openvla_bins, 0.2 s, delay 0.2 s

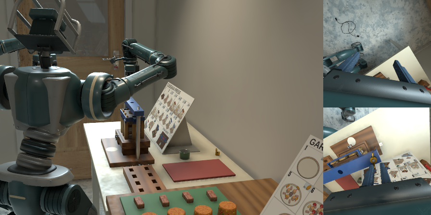R -155 -97 1810, -2 96 26, -10 -26 96, 17. L -591 -150 1878, -3 97 25, 60 -19 78, 98. Base. Camera 658, 3 -97 -26

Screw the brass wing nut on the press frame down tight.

127 128 128 128 128 128 84 128 128 128 128 128 128 226 128 128 128
